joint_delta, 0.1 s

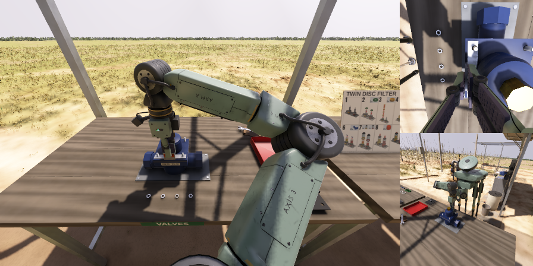R joints 48 112 -62 115 -58 104 -14, 581 104 146, 0 0 -100, 100 0 0, 4. Torso joints 559. Base. Camera 244 -1 465, 81 -1 -58, -1 -100 0

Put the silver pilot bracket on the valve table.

R498508509487509509497496 B500500500
